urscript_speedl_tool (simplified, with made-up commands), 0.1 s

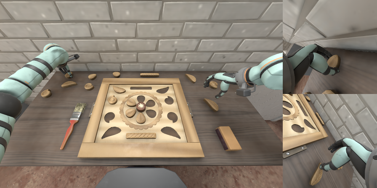R 307 341 286, 0 100 0, -33 0 94, 52, tips 12 7 105, 17 71 105, 3 72 105. L -464 434 499, 0 100 0, 83 0 -55, 38, tips 13 -13 105, 18 -64 106, 3 -63 105. Base. Head 0 40. Camera 452, 0 79 62, 100 0 0

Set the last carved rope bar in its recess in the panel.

right: speedl(in_tool([0.000, 0.000, 0.000, 0.00, 0.00, 0.00]), a=5)
right: rq_move(91)
right: set_thumb([0.000, 0.000, 0.000])
right: set_index([0.000, 0.000, 0.000])
right: set_middle([0.000, 0.000, 0.000])
left: speedl(in_tool([0.000, 0.000, 0.000, 0.00, 0.00, 0.00]), a=5)
left: rq_move(185)
left: set_thumb([0.000, -0.017, -0.004])
left: set_index([0.000, 0.000, 0.000])
left: set_middle([0.000, 0.000, 0.000])
set_base([0.000, 0.000, 0.00])
set_head([0.00, 0.00])
